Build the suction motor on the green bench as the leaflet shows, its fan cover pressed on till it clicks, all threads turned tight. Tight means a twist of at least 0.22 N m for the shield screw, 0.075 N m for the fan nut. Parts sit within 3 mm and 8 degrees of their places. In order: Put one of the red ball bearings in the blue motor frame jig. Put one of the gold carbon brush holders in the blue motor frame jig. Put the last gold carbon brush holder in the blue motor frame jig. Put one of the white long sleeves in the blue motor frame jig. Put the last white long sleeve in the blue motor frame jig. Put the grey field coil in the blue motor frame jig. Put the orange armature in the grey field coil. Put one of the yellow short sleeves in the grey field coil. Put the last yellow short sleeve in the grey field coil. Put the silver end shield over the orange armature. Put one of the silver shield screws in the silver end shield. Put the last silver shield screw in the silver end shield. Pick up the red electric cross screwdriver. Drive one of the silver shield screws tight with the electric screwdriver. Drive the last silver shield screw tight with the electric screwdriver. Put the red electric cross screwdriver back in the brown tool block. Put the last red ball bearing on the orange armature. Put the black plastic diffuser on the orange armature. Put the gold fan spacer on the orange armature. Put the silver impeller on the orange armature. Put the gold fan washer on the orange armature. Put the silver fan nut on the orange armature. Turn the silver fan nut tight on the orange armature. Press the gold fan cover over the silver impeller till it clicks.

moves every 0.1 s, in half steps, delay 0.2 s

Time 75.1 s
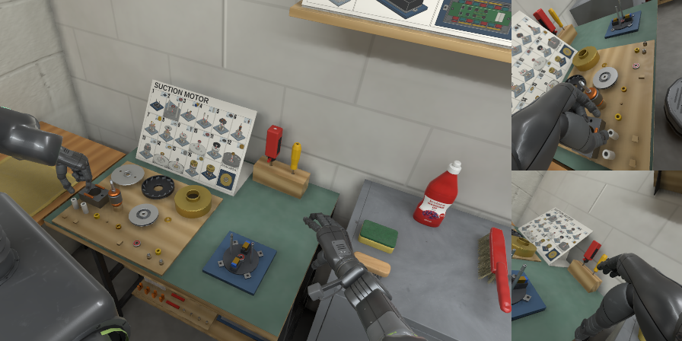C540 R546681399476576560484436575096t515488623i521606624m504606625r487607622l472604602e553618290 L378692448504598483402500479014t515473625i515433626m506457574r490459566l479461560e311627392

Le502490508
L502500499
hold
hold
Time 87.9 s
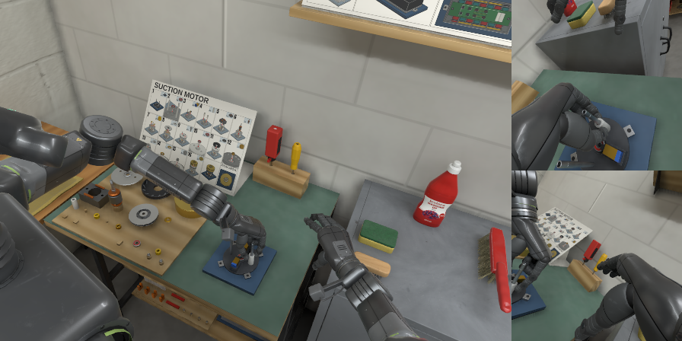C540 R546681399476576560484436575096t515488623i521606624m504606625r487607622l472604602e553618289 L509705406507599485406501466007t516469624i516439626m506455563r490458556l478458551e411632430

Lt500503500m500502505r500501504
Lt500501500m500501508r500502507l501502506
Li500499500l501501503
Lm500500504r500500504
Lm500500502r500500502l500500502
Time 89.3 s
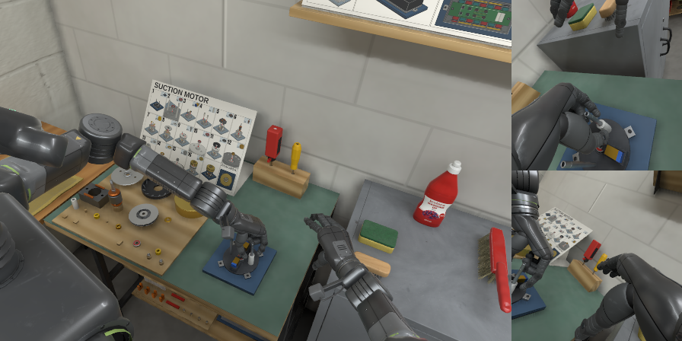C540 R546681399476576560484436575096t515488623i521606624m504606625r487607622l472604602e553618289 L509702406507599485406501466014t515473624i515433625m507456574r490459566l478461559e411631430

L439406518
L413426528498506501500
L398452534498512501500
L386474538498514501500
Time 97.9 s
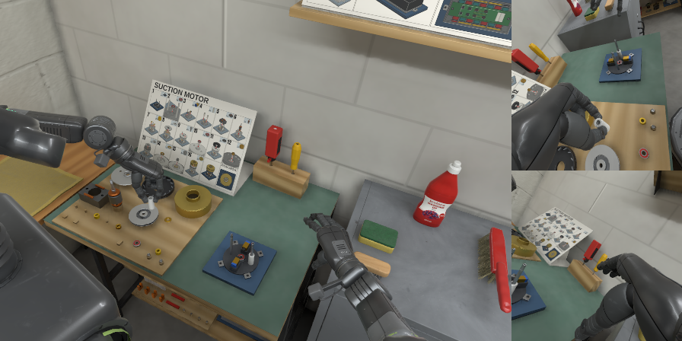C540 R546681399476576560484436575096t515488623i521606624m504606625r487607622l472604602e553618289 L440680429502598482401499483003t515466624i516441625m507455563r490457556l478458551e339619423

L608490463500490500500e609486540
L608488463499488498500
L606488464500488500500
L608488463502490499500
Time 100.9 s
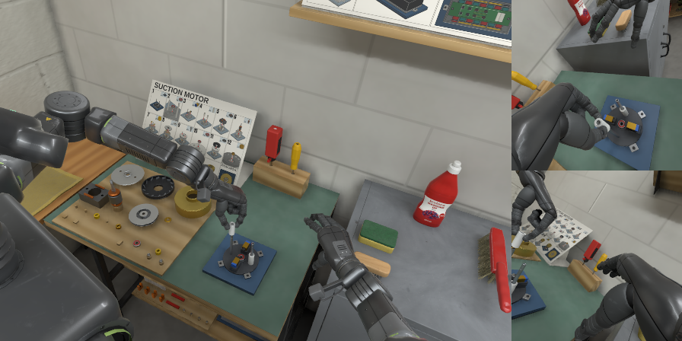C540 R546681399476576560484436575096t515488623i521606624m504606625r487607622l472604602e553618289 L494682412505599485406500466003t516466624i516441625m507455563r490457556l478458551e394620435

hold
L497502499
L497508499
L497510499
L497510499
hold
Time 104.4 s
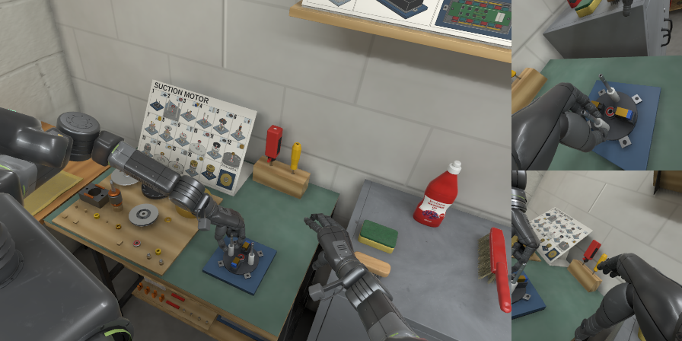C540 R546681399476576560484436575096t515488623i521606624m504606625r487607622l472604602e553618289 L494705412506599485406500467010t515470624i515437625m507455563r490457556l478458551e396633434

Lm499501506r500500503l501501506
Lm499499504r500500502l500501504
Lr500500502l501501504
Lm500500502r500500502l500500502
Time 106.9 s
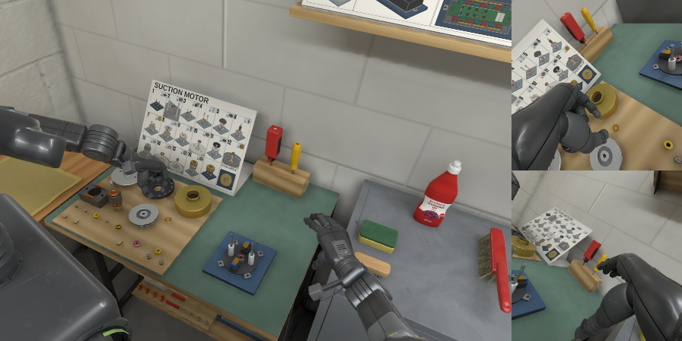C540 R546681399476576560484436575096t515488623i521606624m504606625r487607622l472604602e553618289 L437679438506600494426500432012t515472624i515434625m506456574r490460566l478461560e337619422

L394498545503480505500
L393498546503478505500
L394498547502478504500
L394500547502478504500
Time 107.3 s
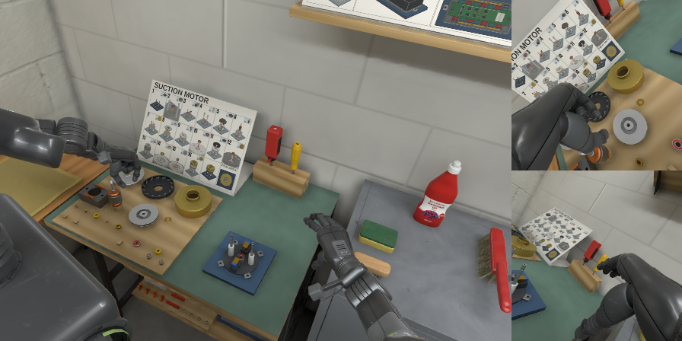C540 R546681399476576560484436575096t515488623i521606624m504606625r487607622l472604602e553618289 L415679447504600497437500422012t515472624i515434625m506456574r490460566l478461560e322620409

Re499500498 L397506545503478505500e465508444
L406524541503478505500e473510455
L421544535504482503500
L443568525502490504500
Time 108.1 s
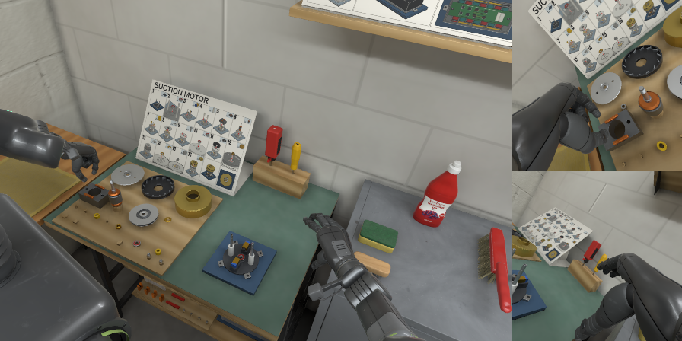C540 R546681399476576560484436575096t515488623i521606624m504606625r487607622l472604602e553618289 L380692463500600500457500410012t515472624i515434625m506456574r490460566l478461560e311621393

hold
hold
hold
hold
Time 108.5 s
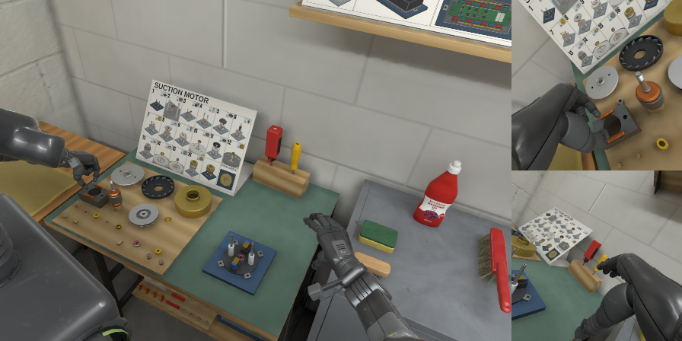C540 R546681399476576560484436575096t515488623i521606624m504606625r487607622l472604602e553618289 L380698463500600500457500410012t515472624i515434625m506456574r490460566l478461560e312621395

hold
L504496500
hold
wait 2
Lt500501500i500499500
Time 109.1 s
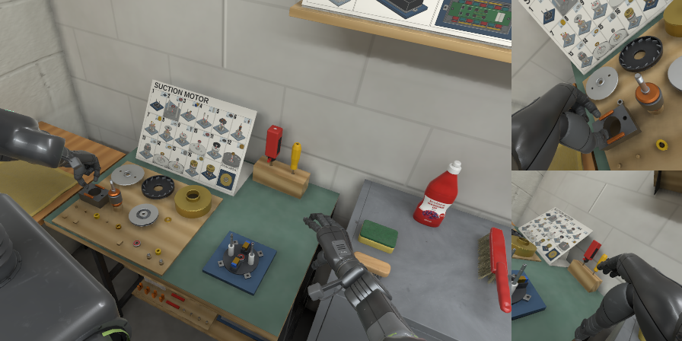C540 R546681399476576560484436575096t515488623i521606624m504606625r487607622l472604602e553618289 L380698463500600500457500410012t515472624i515434625m506456574r490460566l478461560e312621395

Lt499508502i500490502m500500510
Lt499522502i502477502m499493529
Lt500533500i506468500m498466547
Lt501532497i504472497m500447539
Li503482496m501451520
Li504493498m501467504
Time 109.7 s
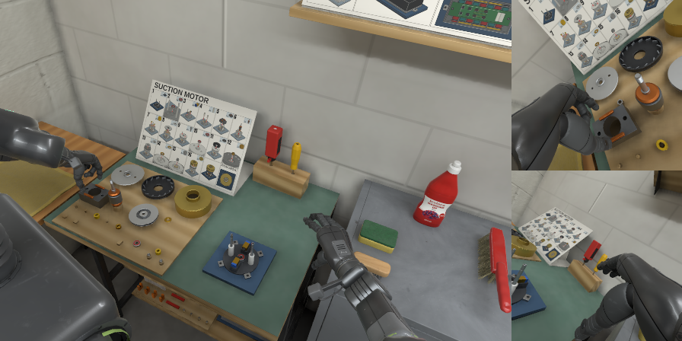C540 R546681399476576560484436575096t515488623i521606624m504606625r487607622l472604602e553618289 L380698463500600500457500410047t514492627i517412628m505449605r490460566l478461560e312621395

Lm501484500
hold
L502502499t500496501i501505500m500508499
L503510496t500490502i500511501m500512500
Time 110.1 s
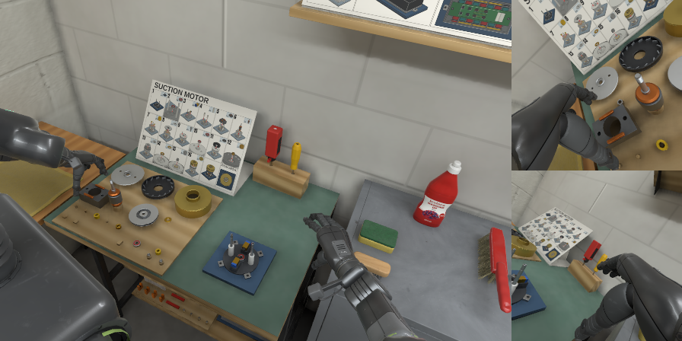C540 R546681399476576560484436575096t515488623i521606624m504606625r487607622l472604602e553618289 L380698463500600500457500410096t515512623i523396625m506396626r490460566l478461560e312621395

L504522495t500487501i500511500m500512500
L504534495t500489500m500505500
L505540497t499497500i500500499m500505500
L504540498t499500500i500499500m500501500
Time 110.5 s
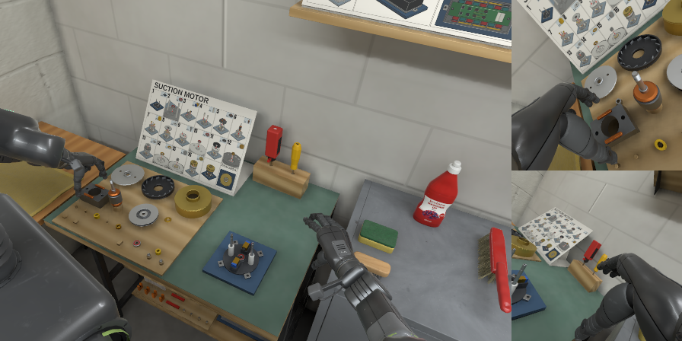C540 R546681399476576560484436575096t515488623i521606624m504606625r487607622l472604602e553618289 L381700463500600500457500410082t516503625i523407626m506405625r490460566l478461560e313621396

L502534499t500496500i500503500m500503500
L501526497t500499500i500501500m500501500
L502514499m500502500
L499506498t500501500i500501500m501500500
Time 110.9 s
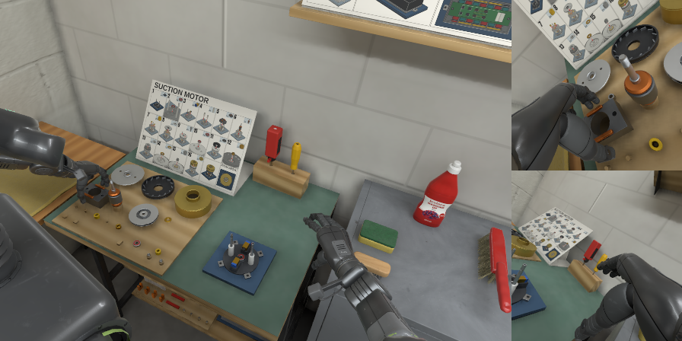C540 R546681399476576560484436575096t515488623i521606624m504606625r487607622l472604602e553618289 L381708462500600500457500410075t515498625i523408626m506409625r490460566l478461560e315621400

L500500500t500499500i500501500
hold
hold
Lm499500500
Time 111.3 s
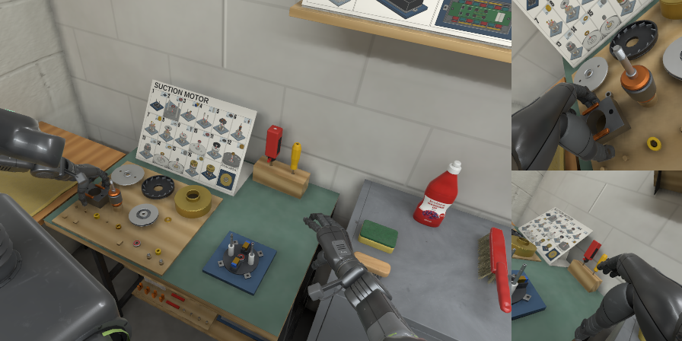C540 R546681399476576560484436575096t515488623i521606624m504606625r487607622l472604602e553618289 L381710462500600500457500410072t515497625i523410625m507410625r490460566l478461560e316621401

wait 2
Lt500497500i500505500m500505500
hold
Lt500497500m500505500
Lt500497500i500505500m500505500
Lt500497500i500505500m500505500
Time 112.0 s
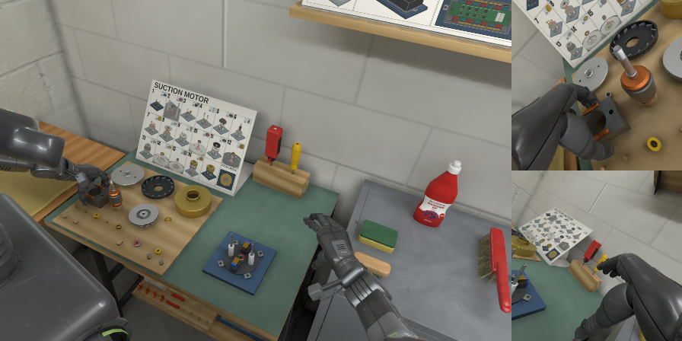C540 R546681399476576560484436575096t515488623i521606624m504606625r487607622l472604602e553618289 L381710462500600500457500410065t515494625i523414625m506414625r490460566l478461560e316621401

Lt500497500i500505500m500505500
Lt500496500i500505500m500505500
Li501500500m501500500
Lt500496500i500499500m500499500
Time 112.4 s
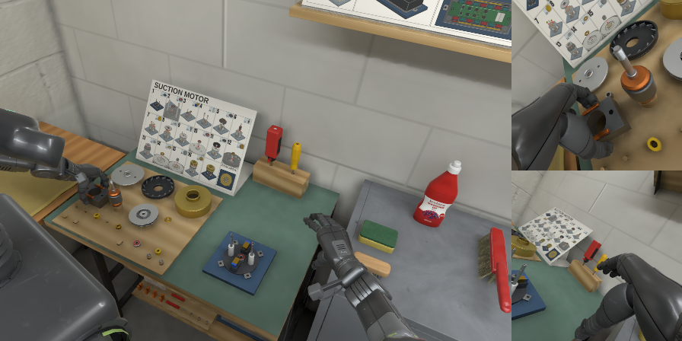C540 R546681399476576560484436575096t515488623i521606624m504606625r487607622l472604602e553618289 L381710462500600500457500410058t515491625i523418625m506419625r490460566l478461560e316621401

Lt500496500
L501498497t500496500
Lt500495499i500503499m500504499
Lt501482497i499510499m500511498r500500498l501500498
Lt502469493i499517498m500517496r500500497
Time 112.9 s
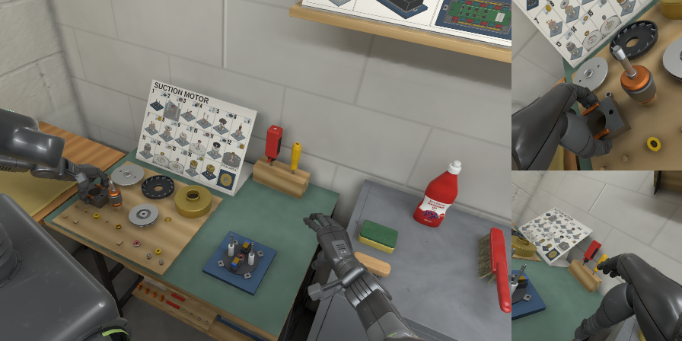C540 R546681399476576560484436575096t515488623i521606624m504606625r487607622l472604602e553618289 L381710462500600500457500410053t515487624i524419625m506419625r490460566l478461560e316621401

Lt503466491i499518497m499518495l501500497
Lt503464490i499519497m499519495r500500497
Lr500500497l501500498
Ll500500498
Lr500500497l500500498
hold
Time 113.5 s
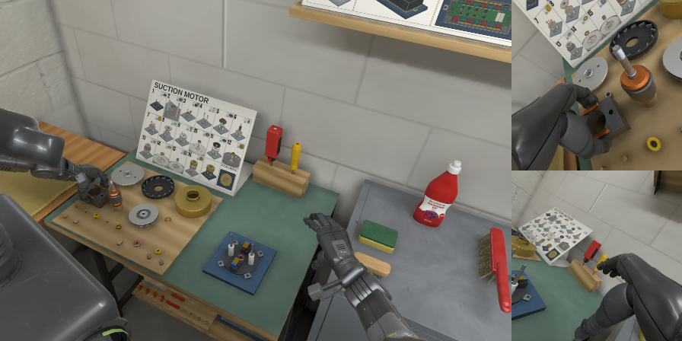C540 R546681399476576560484436575096t515488623i521606624m504606625r487607622l472604602e553618289 L381711462500600500457500410050t515485624i524420625m506420625r490460562l479461556e316621401

L502488499i498519497r500499497l500499498
L502472499
L502442499
L502414499r500499499l500499498e479500461
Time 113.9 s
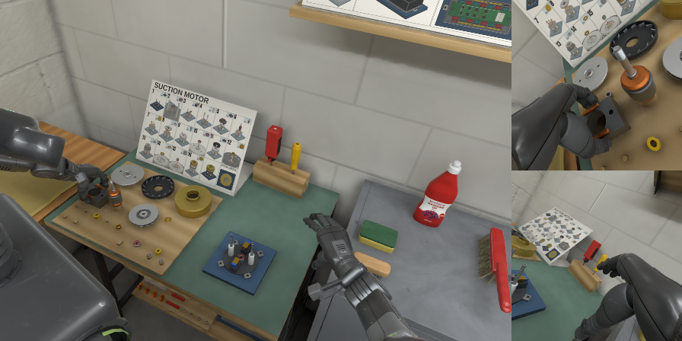C540 R546681399476576560484436575096t515488623i521606624m504606625r487607622l472604602e553618289 L381710462500600499457499410050t515485624i523420625m506420625r490460558l479460553e316621401

L505388497e476504461
L512380493
L530384484r499499499l500499499
L548400476
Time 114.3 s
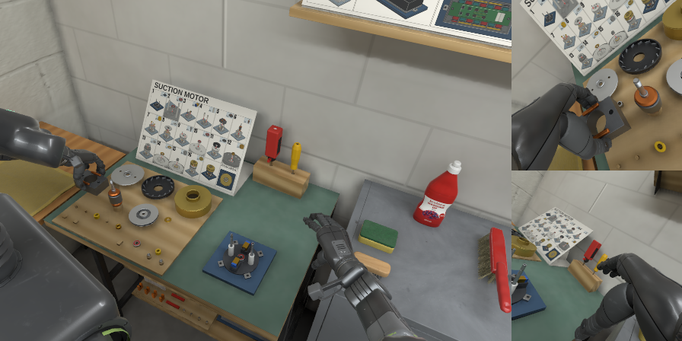C540 R546681399476576560484436575096t515488623i521606624m504606625r487607622l472604602e553618289 L382693462500600500457500410050t515485624i523420625m506420625r490459557l478459551e312621395

L576422467
L594446459
L605472454
L605488451
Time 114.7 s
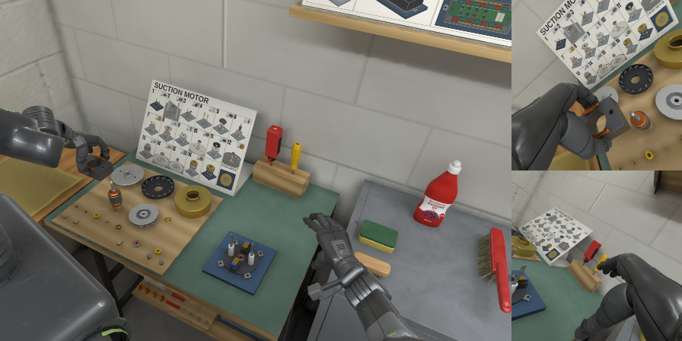C540 R546681399476576560484436575096t515488623i521606624m504606625r487607622l472604602e553618289 L392676457500600500457500410050t515485624i523420625m506420625r490458556l478458551e312621395

L605496451
L605498451
L607498450e592486584
L609498449e604484580
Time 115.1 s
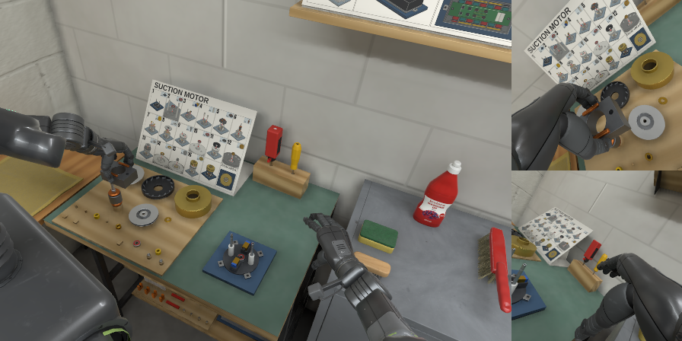C540 R546681399476576560484436575096t515488623i521606624m504606625r487607622l472604602e553618289 L413674448500600500457500410050t515485624i523420625m506420625r490458556l478458551e323619409

L606496453e613486572
L605498451e620490564
L603498450e627490553
L604498449
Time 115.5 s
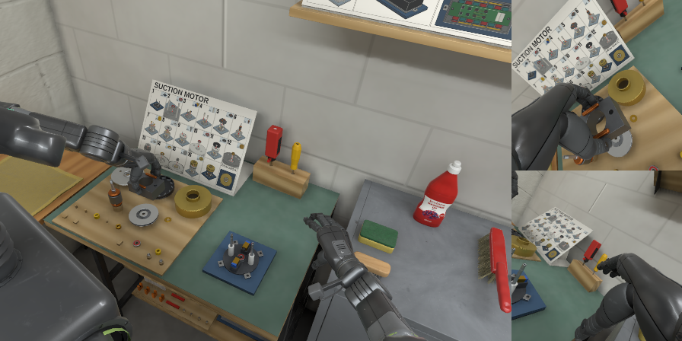C540 R546681399476576560484436575096t515488623i521606624m504606625r487607622l472604602e553618289 L435675439500600500457500410050t515485624i523420625m506420625r490458556l478458551e343617425

L604496449
L604496449
L604498449e631500510
L605498451e630500499
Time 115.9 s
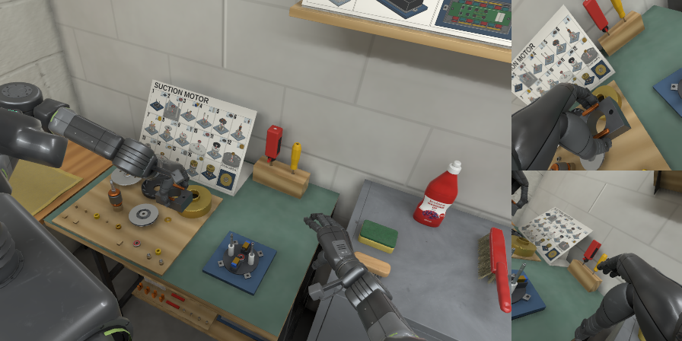C540 R546681399476576560484436575096t515488623i521606624m504606625r487607622l472604602e553618289 L456676429500600500457500410050t515485624i523420625m506420625r490458556l478458551e369616435

L605498451t501464490r500499500e627500489
L601498451e617504481
L601498451e615504473
L601498451e611506466
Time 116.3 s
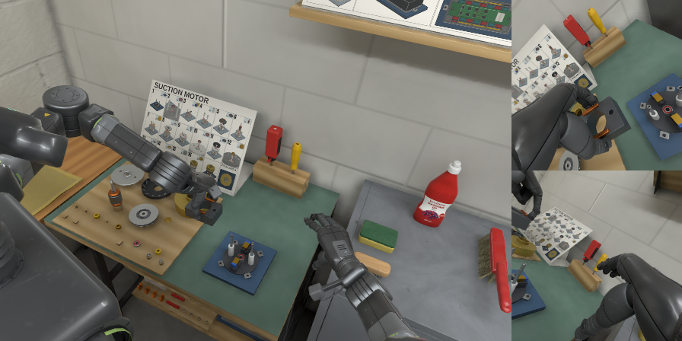C540 R546681399476576560484436575096t515488623i521606624m504606625r487607622l472604602e553618289 L478677419500600500457499410050t515485624i523420625m506420625r490457556l478458551e395617435

L592506456e600512461
L580506463e582510462
L547516478e548512476
L516524491e521518488
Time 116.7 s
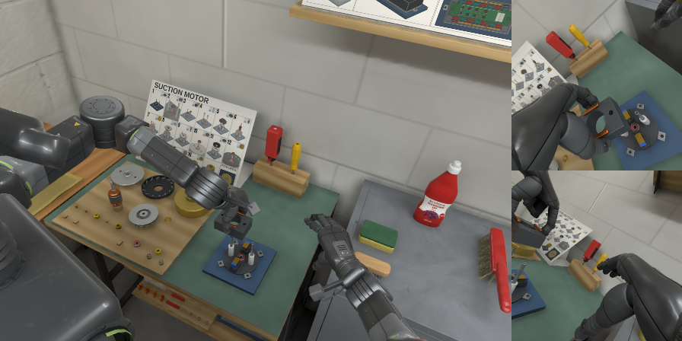C540 R547681399476576560484436575096t515488623i521606624m504606625r487607622l472604602e553618289 L498678410499600500457499410050t514485624i523420625m506420625r490457556l478458551e417618429

L498512501e504510498
L494502501e500504500
Le500502500
hold
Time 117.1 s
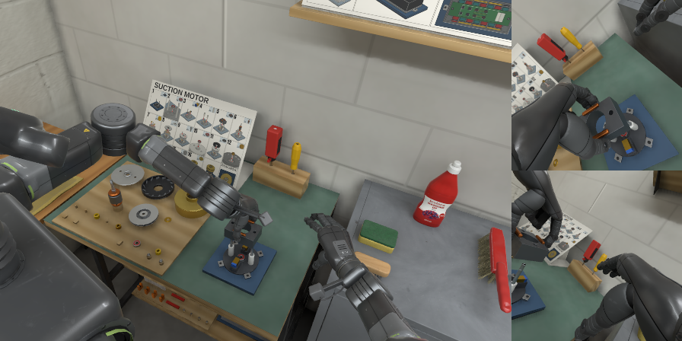C540 R546681399476576560484436575096t515488623i521606624m504606625r487607622l472604602e553618289 L502682408500600500457500410050t514485624i523420625m506420625r490457556l478458551e423621425

Lt504464490
hold
hold
hold
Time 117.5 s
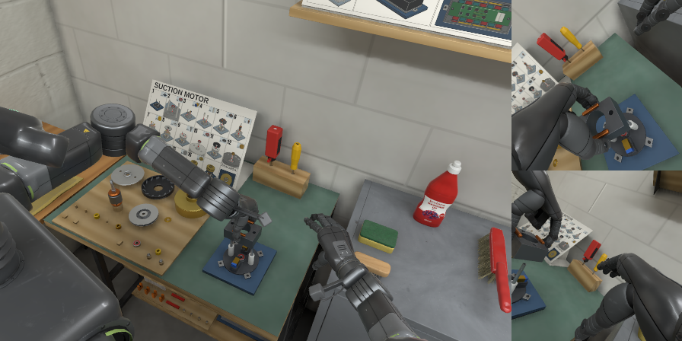C540 R547681399476576560484436575096t515488623i521606624m504606625r487607622l472604602e553618289 L502682408500600500457500410050t514485624i523420625m506420625r490457556l478458551e423621426

hold
L496494500
L493494499
hold
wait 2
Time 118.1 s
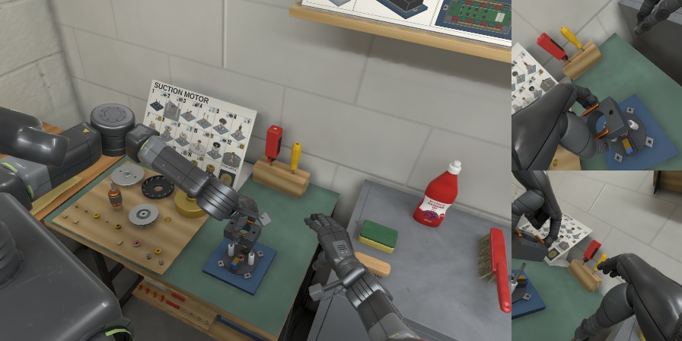C540 R547681399476576560484436575096t515488623i521606624m504606625r487607622l472604602e553618289 L502682408500600500457500410050t515485624i523420625m506420625r490457556l478458551e423621426

L498498501
L501502502499500498500
L498506501
L498506501
L497502499
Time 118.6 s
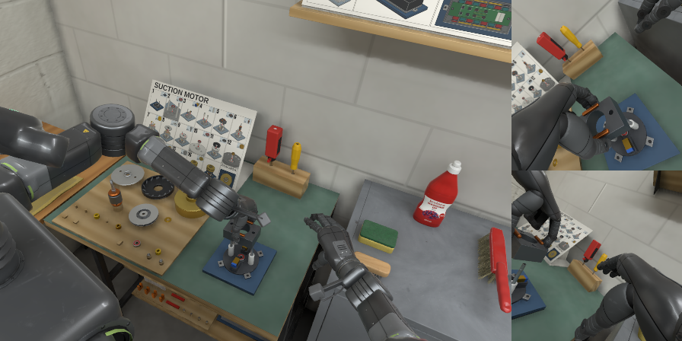C540 R547681399476576560484436575096t515488623i521606624m504606625r487607622l472604602e553618289 L502683409500600500457500410050t515485624i523420625m506420625r490457556l478458551e423622426

hold
hold
hold
hold
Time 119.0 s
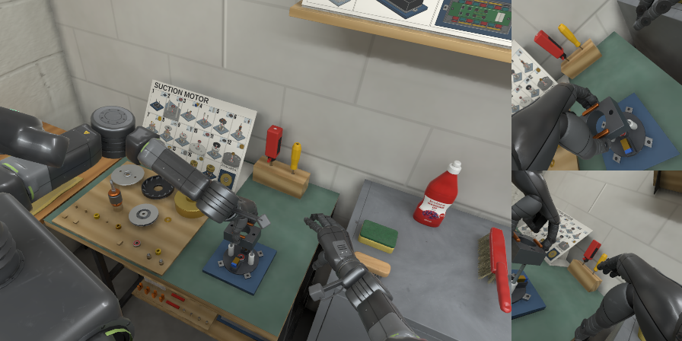C540 R547681399476576560484436575096t515488623i521606624m504606625r487607622l472604602e553618289 L502685409501600499457500410050t515485624i523420625m506420625r490457556l478458551e423623426

L497498499
L497504499
L497506499
L497504499
hold
L496496500
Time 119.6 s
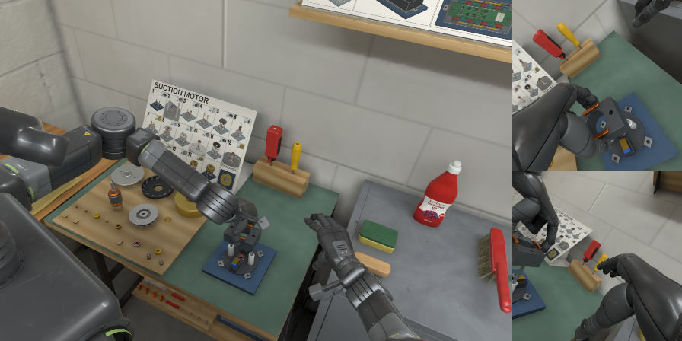C540 R547681399476576560484436575096t515488623i521606624m504606625r487607622l472604602e553618289 L502686409501600499457500410050t515485624i523420625m506420625r490457556l478458551e423624426

hold
hold
L497494499
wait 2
L497506499
L497518499
L497534499e504518495
